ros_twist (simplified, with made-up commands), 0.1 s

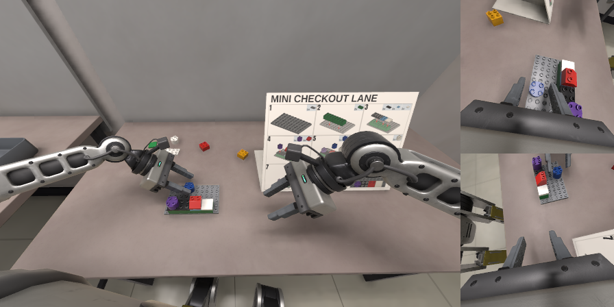R 307 -50 106, -12 58 -81, 98 21 0, 48. L 362 196 42, 14 -68 -72, -98 -20 0, 48. Base. Camera 119 15 456, 68 13 -72, 19 -98 0

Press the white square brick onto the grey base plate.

right_twist: {linear: {x: 0.000, y: 0.000, z: 0.000}, angular: {x: 0.00, y: 0.00, z: 0.00}}
right_gripper: {position: 0.048}
left_twist: {linear: {x: 0.083, y: -0.046, z: 0.140}, angular: {x: -0.04, y: -0.01, z: 0.05}}
left_gripper: {position: 0.048}
cmd_vel: {linear: {x: 0.000, y: 0.000}, angular: {z: 0.00}}
